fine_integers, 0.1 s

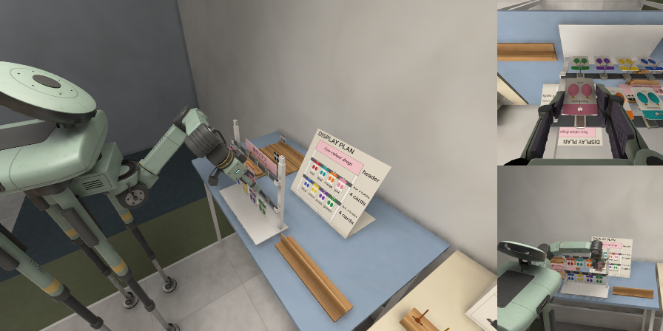R 660 -238 255, 53 10 -84, -19 98 0, 51. Base. Camera 499 -782 747, 22 77 -60, 95 -32 -7
66008,-23785,25452,-2402,25591,661,5101,0,0,0

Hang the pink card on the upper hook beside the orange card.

66470,-23707,25621,-2394,25578,662,4521,-4,0,-1
